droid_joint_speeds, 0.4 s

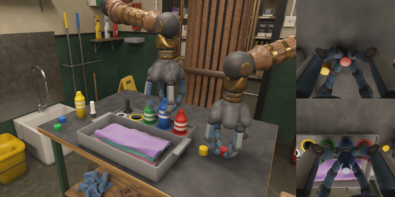R joints 16 65 -98 86 65 -81 29, 633 67 123, 0 0 -100, 71 70 0, 38, tips 0 -27 179, 28 1 179, -1 30 179, -29 0 179. L joints 58 59 -110 92 57 -74 0, 620 290 20, 0 0 -100, -70 71 0, 24, tips 0 21 179, 22 0 179, 0 -22 179, -22 0 179. Torso joints 504. Base. Camera 1231 398 428, -77 -52 -37, -56 83 0

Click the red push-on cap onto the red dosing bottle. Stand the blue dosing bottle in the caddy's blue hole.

[-0.02, -0.05, -0.02, -0.07, -0.04, 0.05, -0.03, 0.88, 0.000, 0.000, 0.000, 0.000, 0.000, 0.000, 0.000, 0.000, 0.000, 0.000, 0.000, 0.000, 0.00, 0.00, 0.00, 0.00, 0.00, 0.00, 0.00, 0.95, 0.000, 0.000, 0.000, 0.000, 0.000, 0.000, 0.000, 0.000, 0.000, 0.000, 0.000, 0.000, 0.000, 0.000, 0.000, 0.000]
